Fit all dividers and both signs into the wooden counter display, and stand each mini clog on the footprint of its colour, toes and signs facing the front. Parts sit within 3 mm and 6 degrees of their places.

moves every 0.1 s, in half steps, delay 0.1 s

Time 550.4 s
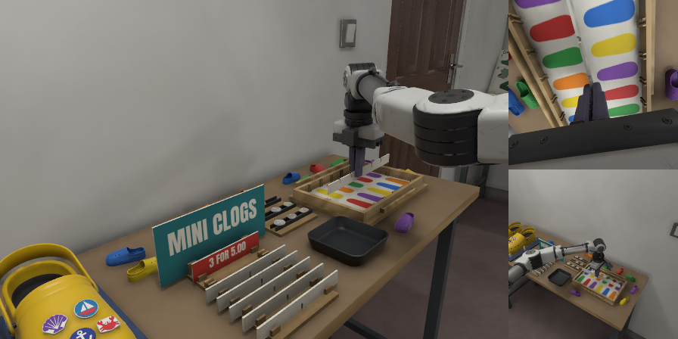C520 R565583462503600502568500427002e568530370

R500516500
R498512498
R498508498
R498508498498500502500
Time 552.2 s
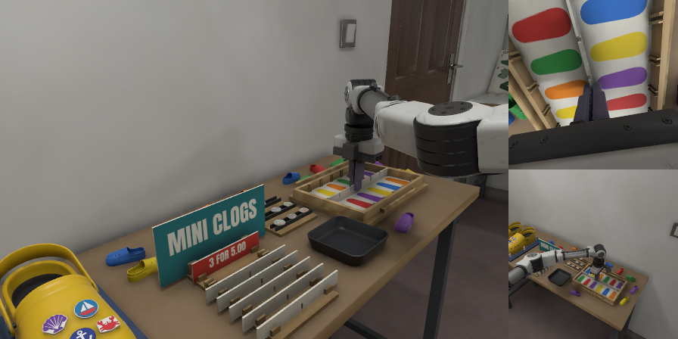C520 R565591462500600500568500427002e569534371

R500504500500500500514
hold
hold
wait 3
R500492500
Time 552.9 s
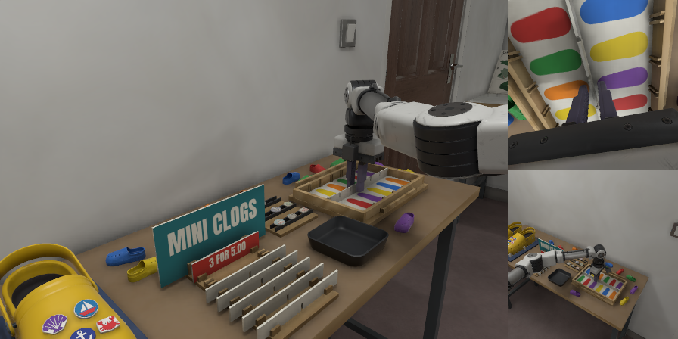C520 R565591462500600500568500427016e569534371

R500480500e498484504
R498464498e494474500
R498452496500498500500
R493454484500484500500
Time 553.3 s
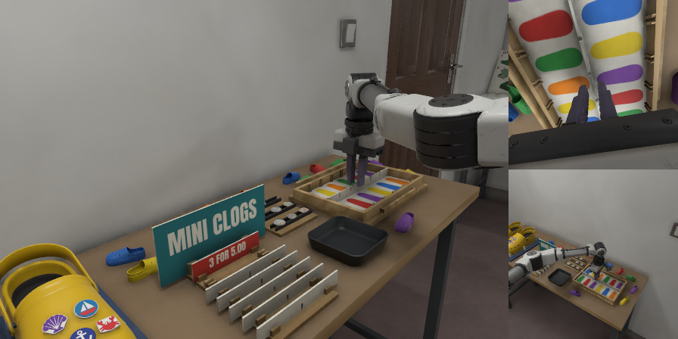C520 R564584462500600500569500427016e568530371

R484468463500464498500
R473484439500444500500
R466496420500428500500e462516424
R462500412500418500500e462514414
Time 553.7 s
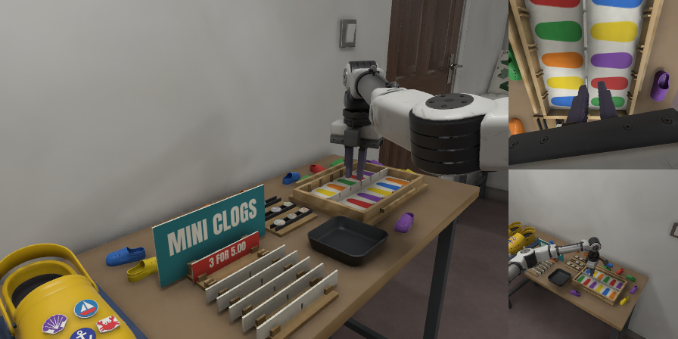C520 R560580450500600500591500457016e562531359

R459502408500414498500
R459502408498414498500
R459502408498414498500
R461502408500414500500e484520415
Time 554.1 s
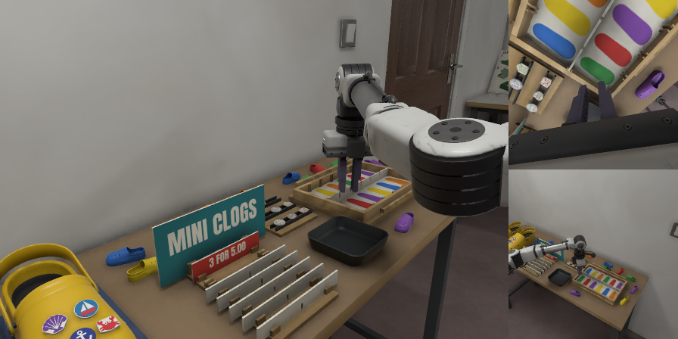C520 R551580431500600500598500518016e556536341

R461502406500414500500e483494409
R459500406500414500500e487488411
R459500408498414498500e494498416
R461502408498414498500e498490414
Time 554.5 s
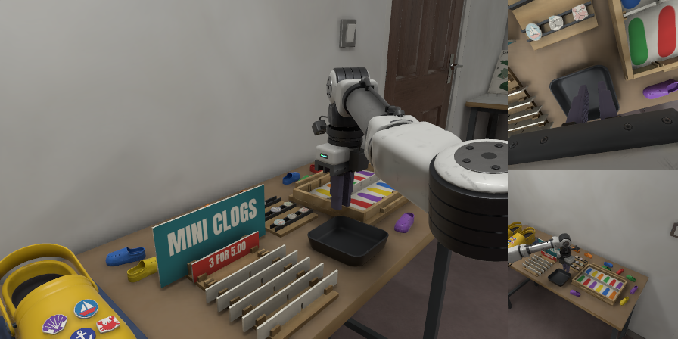C520 R542580411500600500569500573016e554536322

R461502408500414498500e502488412
R461500406500414500500e508500414
R461502408500414500500e512510425
R459502408500414500500e514502429
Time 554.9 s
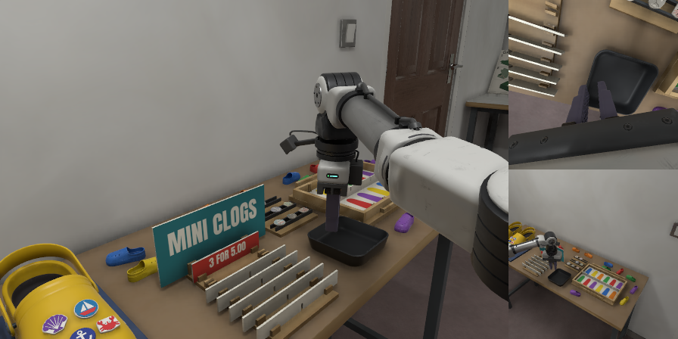C520 R534581392500600500513500599016e556536304

R459500408500414498500e516484423
R463500410500416498500e518484429
R464500414500420500500e519498441
R470506426498432500500e521508449
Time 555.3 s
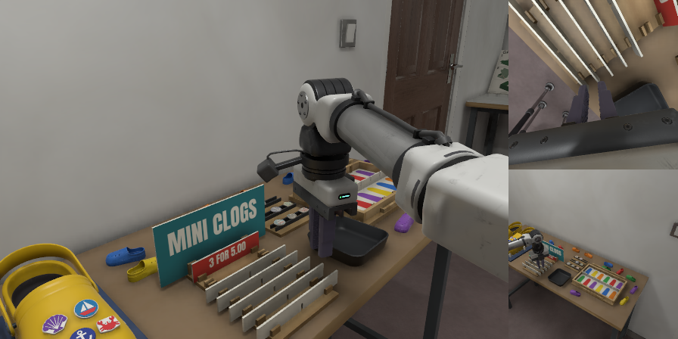C520 R526581373500600500453500588016e559534289

R475510445500448500500
R484516465500468500500
R493520486500486500500
R498516496
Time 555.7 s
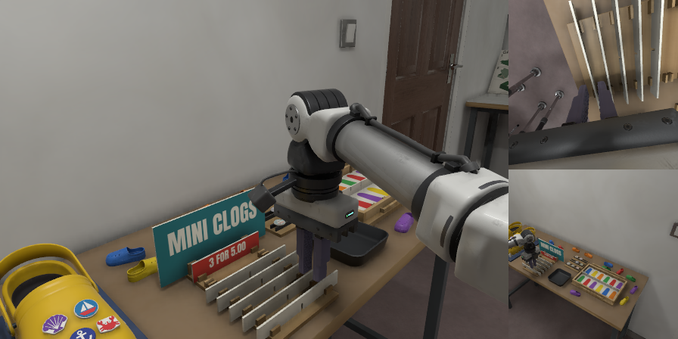C520 R522584365500600500432500573016e562537284

R500508500
hold
hold
R502510500
R502520500
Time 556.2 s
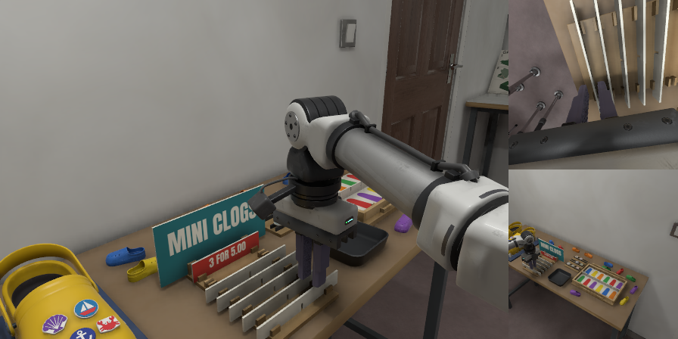C520 R522585365500600500432500573016e562538284

R500526498
R498526498
R500522500
R500518500500500498484
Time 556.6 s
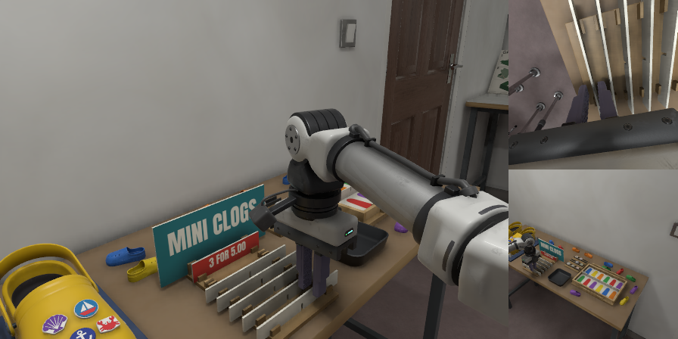C520 R522590365500600500432500573016e563540284

R500510500
hold
hold
hold
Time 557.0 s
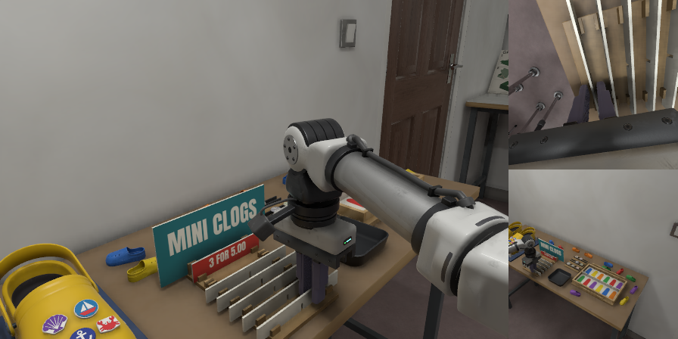C520 R522592365501600500432501573002e563541284

hold
R500498500
R500486500e496486500
R500472500
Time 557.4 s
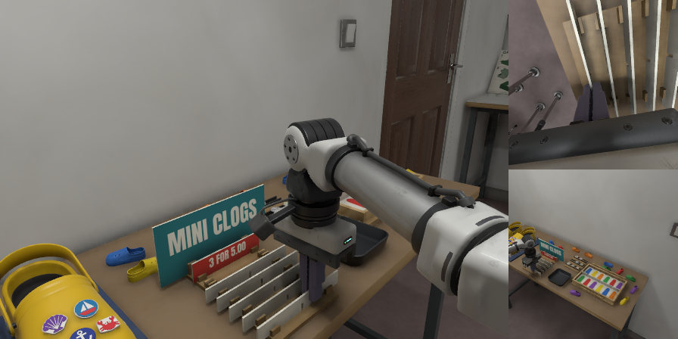C520 R522592365501600500432501573002e563540284

R500454500
R502442502
R505444512498506500500
R511458527498514500500
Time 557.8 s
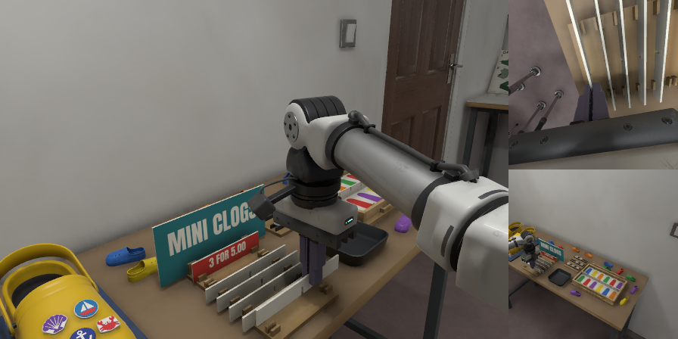C520 R523581365501600500432501574002e562535285

R521476555500530502500e480476539
R532490582500544502500e477482553
R541496598500554502500e474488573
R543500602500558500500e476490581
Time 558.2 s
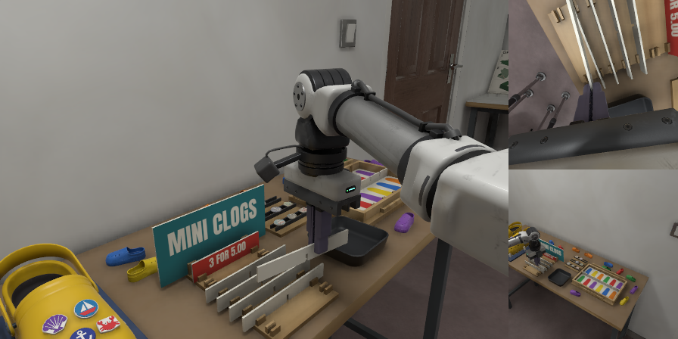C520 R528577378500600499452501588002e557531295

R543500604500558502500
R543500604500558502500
R545500606502558502500
R543500606502558502500e494490588
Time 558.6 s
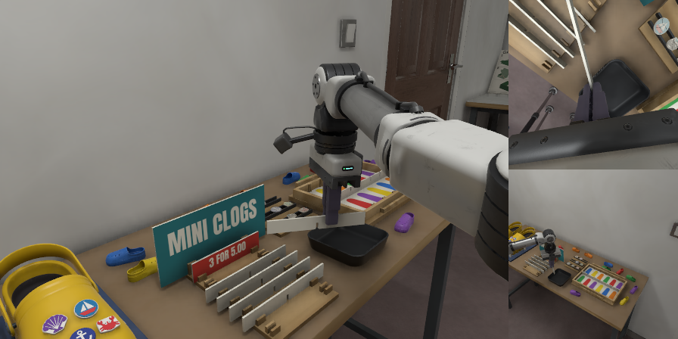C520 R537577400499600499493501600002e553530314

R543500604502558502500e497486592
R543498604500558502500e503488596
R545500606502556500500e509492599
R543500604502556500500e513486593
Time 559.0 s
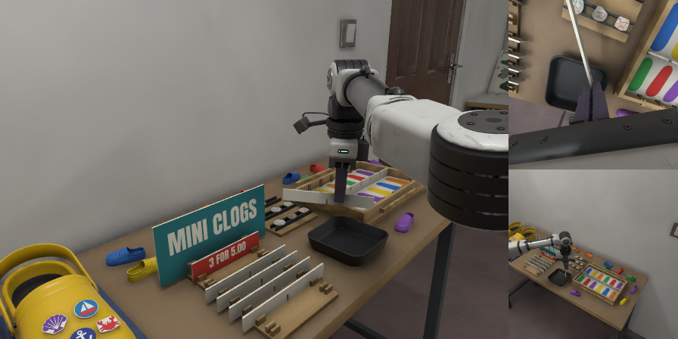C520 R546577422498600500535501594002e554528334

R539502596502554502500
R536502588502548502500
R529508568502538502500
R520514545502526500500
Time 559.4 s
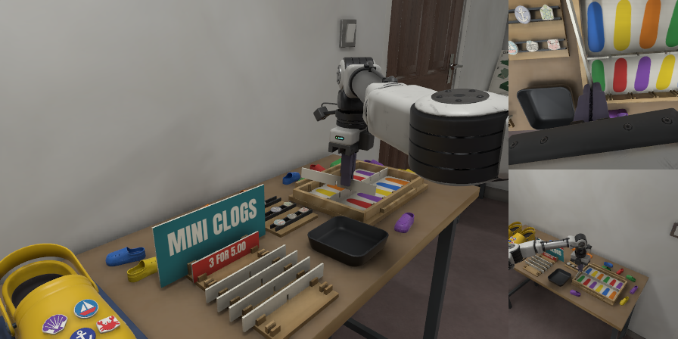C520 R554577442498600502567500575002e558526351

R509520522502512500500
R504520508
R500514500
hold
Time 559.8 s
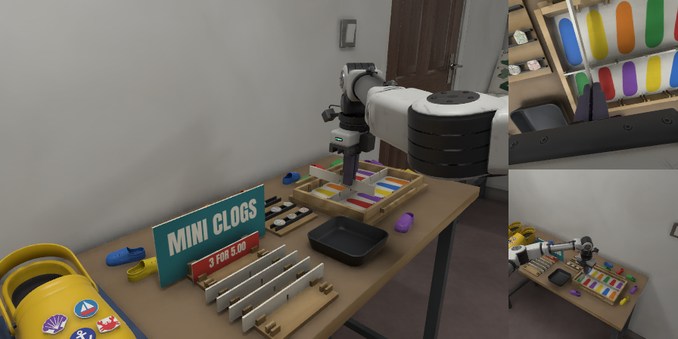C520 R556581446498600503573499569002e559528353

hold
hold
R500508500498500500500
R498514498
R498518498e500500500
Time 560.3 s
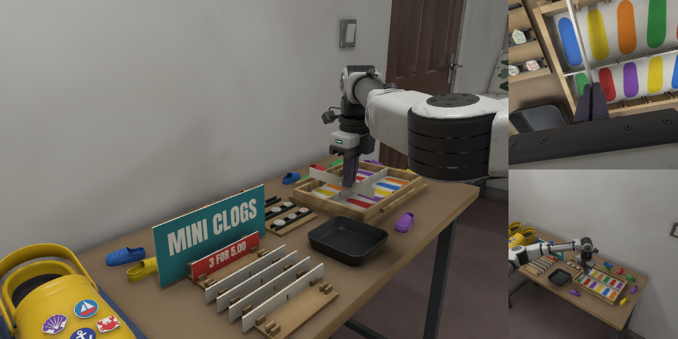C520 R556582446498600502573500569002e559529353

R498516498
R502510500
R502508498
R502506498498502498500
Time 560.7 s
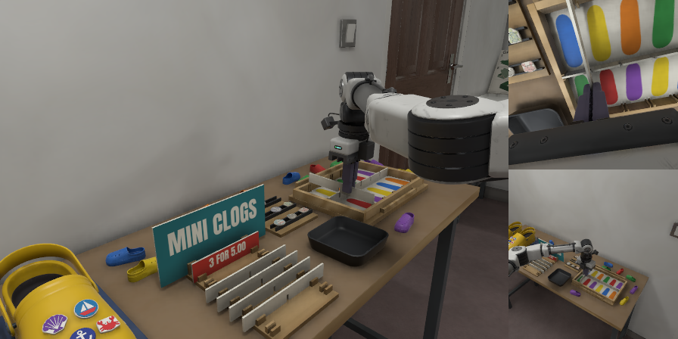C520 R556585446498600502572500569002e559529353

R500508498496502496500
R500512500
R500516500496500498500
R500518500
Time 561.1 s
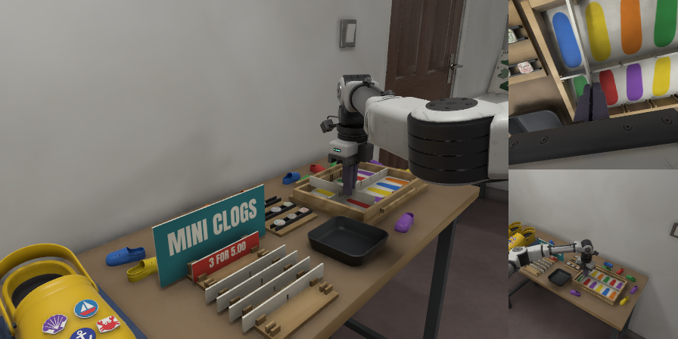C520 R556587445500600500573500568002e560530354

R500516500
R500514500
R500508500
R500504500
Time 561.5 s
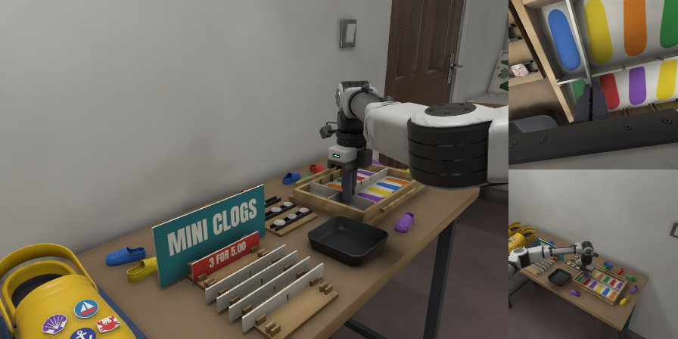C520 R556590445501600499573500569002e560532355

hold
hold
R500500500500500500514
hold
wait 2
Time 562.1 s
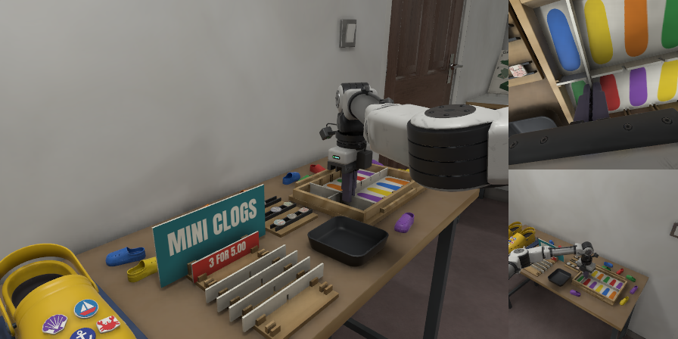C520 R556590445501600499573500569014e560532355

R500498500
R500488500
R500474500
R498460496500498500500
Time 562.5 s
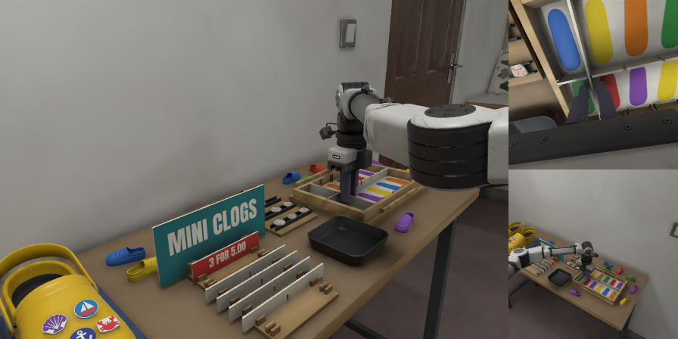C520 R556589445501600499573500569016e560531355

R495452490500494500500
R482462467500480500500e486482467
R469478440500464500500e479490445
R456492416500452500500e474498417
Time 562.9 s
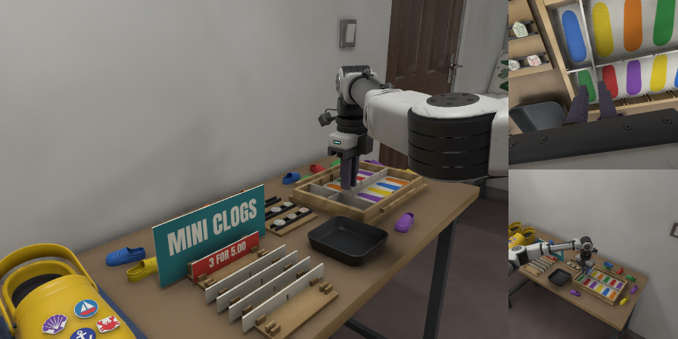C520 R554581441500600500566500575016e557528348

R451498403500444500500
R449502397500440500500
R449500399500440500500
R449502399498440498500e495508410
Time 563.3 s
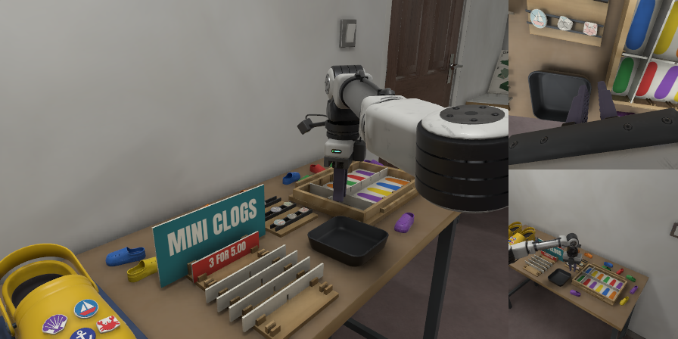C520 R543580421500600500530500595016e553530328

R449502399498440498500e498502414
R449502397500440500500e505508410
R449504397500440500500e508510414
R447502397500440500500e512508417
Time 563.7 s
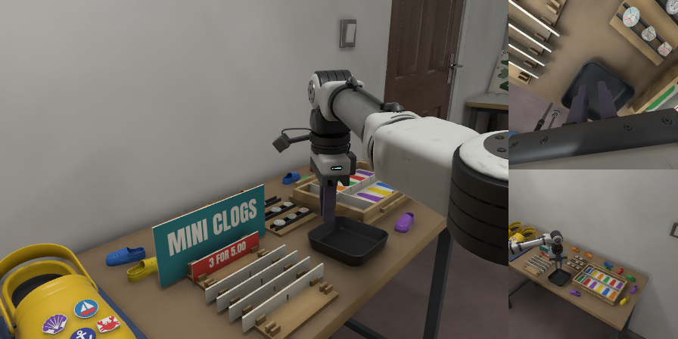C520 R533580399500600500487500599016e554532309

R449502399498440500500e514506427
R451502403498442500500e518506429
R454502412500448500500e517506441
R464506430500458500500e516510453
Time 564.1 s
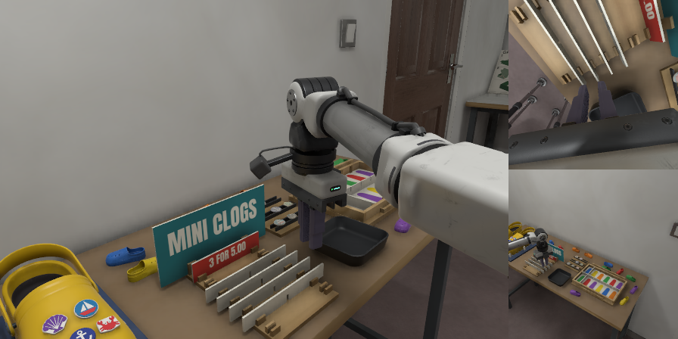C520 R522581379501600500446500584016e558533294

R474512451500470500500e512508469
R487520473500484500500
R495520490
hold
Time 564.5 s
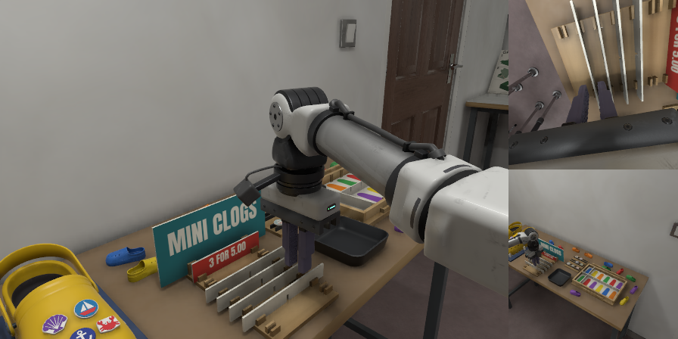C520 R517584370501600501432500573016e560535289

R500504500
hold
hold
R500510502
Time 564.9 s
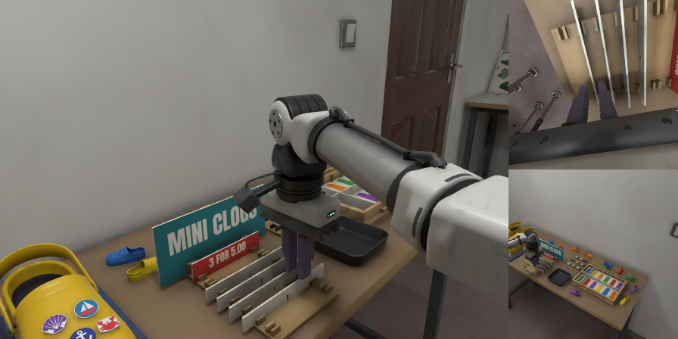C520 R517585370500600500432500573016e560536289

R500520502498500500500
R500526500
R500526500
R500522500
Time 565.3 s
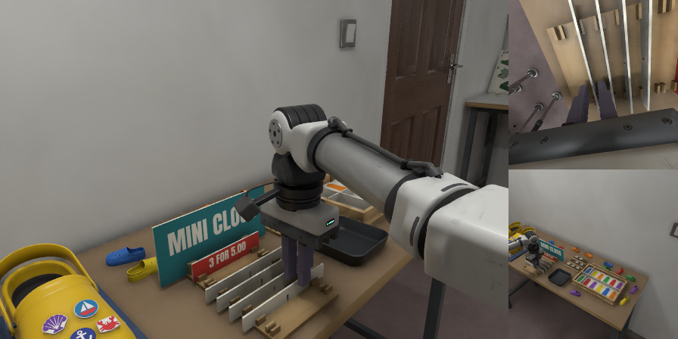C520 R517590370501600500432501573016e560538290

R500516500500500500484
R500510500
hold
hold
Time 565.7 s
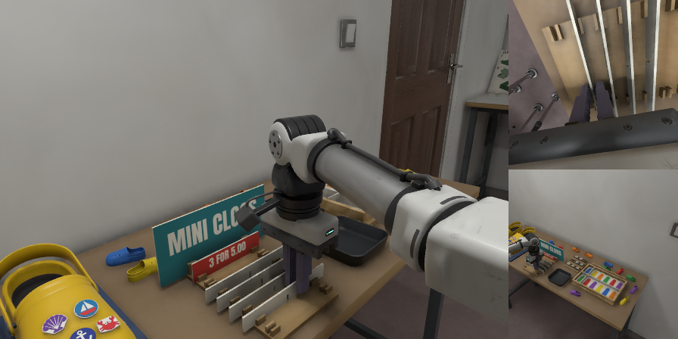C520 R517592370501600499432501573002e560539290

R500498500
R500486500
R502472500
R502454500e494472500
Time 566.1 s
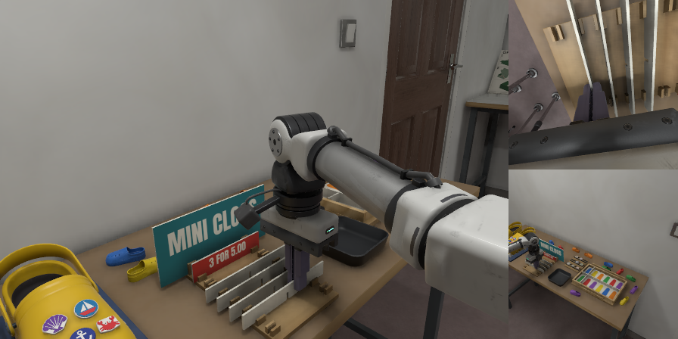C520 R517589370501600500432501573002e560538290

R502444502500502500500
R503446510500506500500
R511458523500512500500
R526472547500526500500
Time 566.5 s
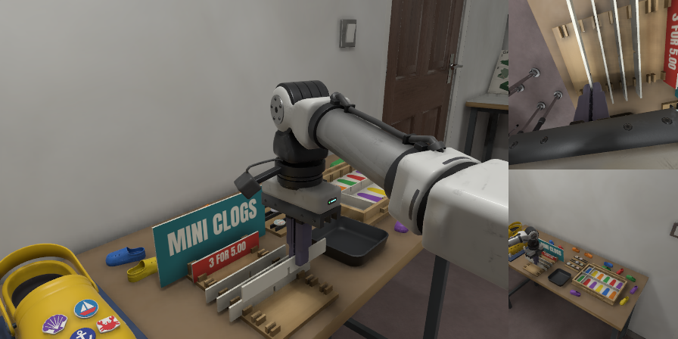C520 R519579372500600500435501576002e558533291

R540486572500538500500e484486547
R550496589498546502500e481486563
R553500595500550502500e482490569
R555502597500552500500e486496571
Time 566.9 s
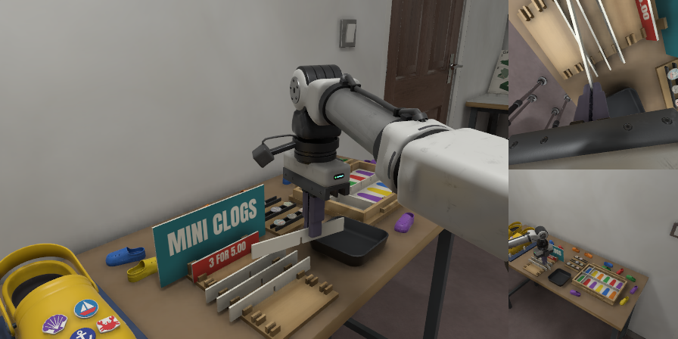C520 R528577389499600499462501592002e555530303

R553500597500552500500e488492579
R553500597500552502500e492494580
R553500597502552502500e496496582
R553500597502550500500e500494582
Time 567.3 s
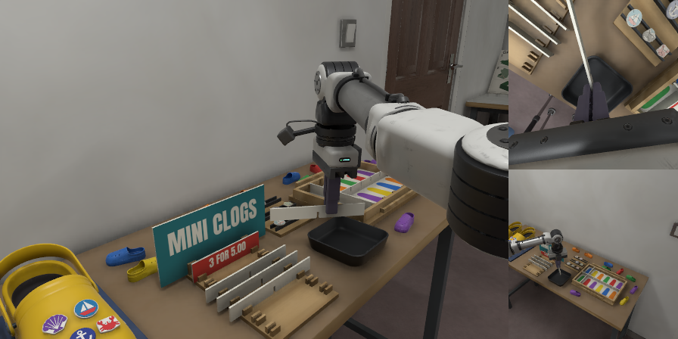C520 R540577409498600499499501600002e553529320

R555500597502550500500e504490586
R555500599502552502500
R553500597502552502500
R553500597500552502500
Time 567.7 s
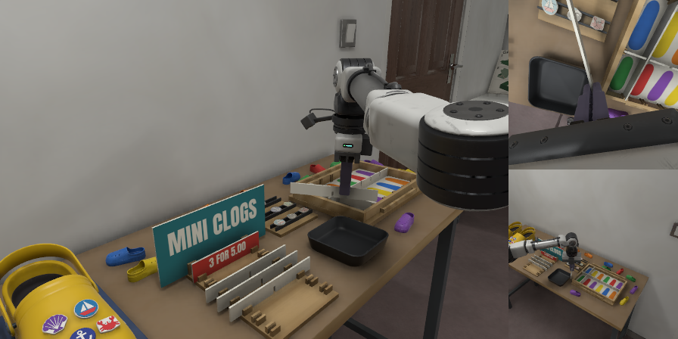C520 R551577430498600501536500593002e555527339

R553500595502550502500e523490591
R549500591502546500500e526484581
R544502578502542500500
R533508560502532500500
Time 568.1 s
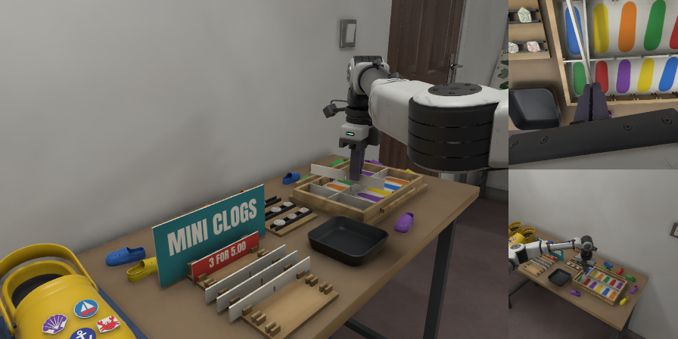C520 R562577448498600502565500576002e560525357

R522514539502522502500
R511520519
R504520506
R500514500
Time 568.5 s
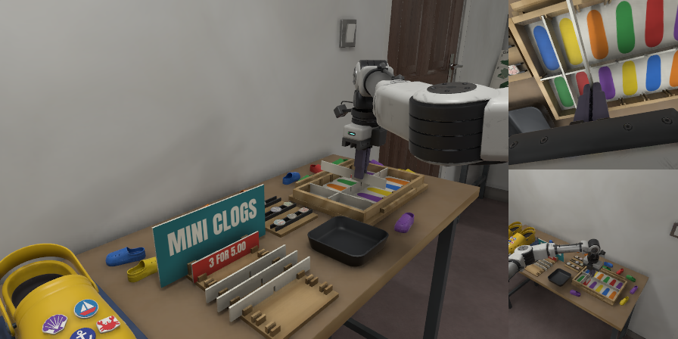C520 R565581454498600503573500569002e562527361

hold
R500500500
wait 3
R498506500
R498514500500502500500
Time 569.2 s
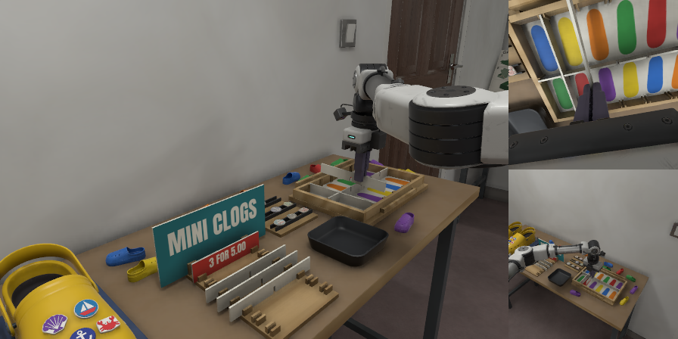C520 R565581454498600503572500569002e562527361

R498518500
R500516500
R502512498
hold
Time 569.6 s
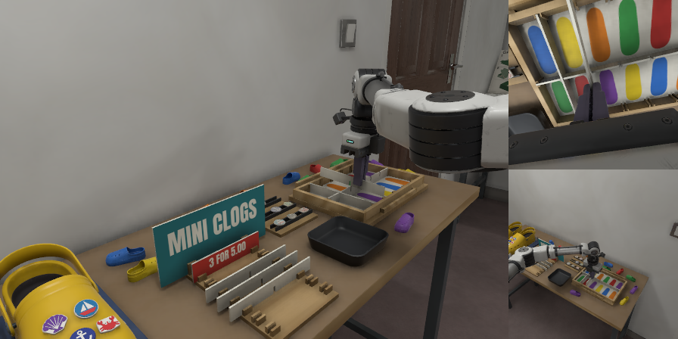C520 R564585454498600503573500568002e563529361

R502506498498500498500
R500508500494500496500
R500512500494500496500
R500514500
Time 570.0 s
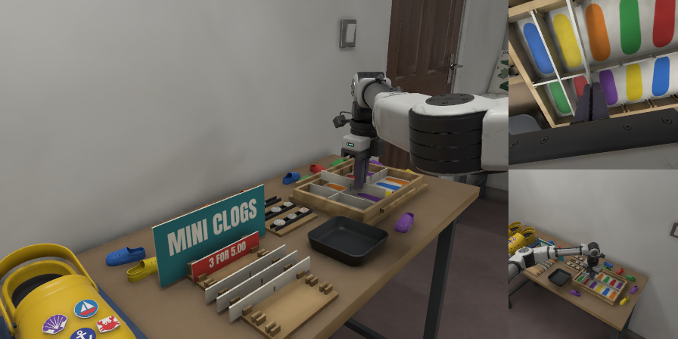C520 R565586454500600500573500568002e563530362

R500516500500500498500
R500516500
R500512500
R500508500
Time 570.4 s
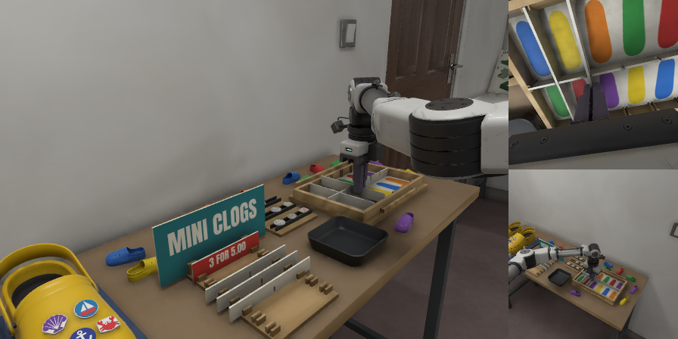C520 R565589454501600500573499569002e564532362

R500504500
hold
hold
hold
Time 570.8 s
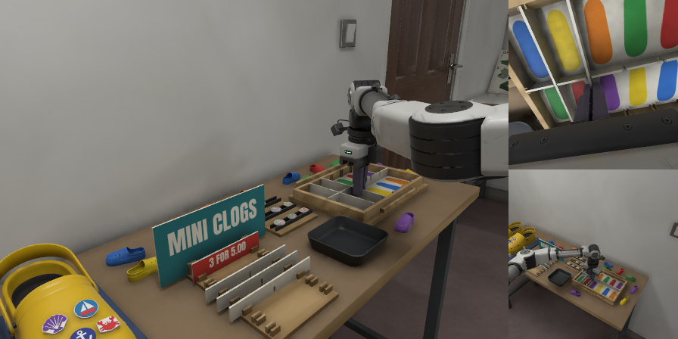C520 R565590454501600500573499568002e564532362

R500500500500500500514
hold
hold
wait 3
R500494500
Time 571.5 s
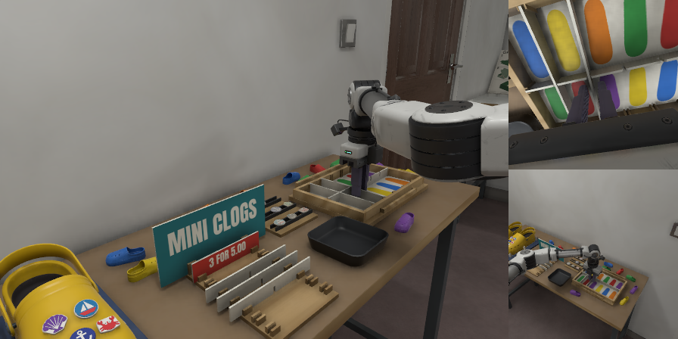C520 R565590454501600500573499568016e564532362

R500482500e498484502
R498466500
R498454496500498500500
R489458481500490500500
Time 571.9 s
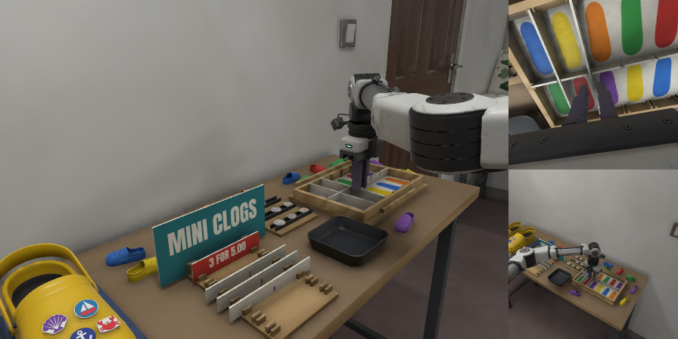C520 R564584453501600500572499569016e563528362

R472470457500476500500
R455484434500462500500e471498438
R444494417498452500500e468498418
R441500409498448500500e471502410
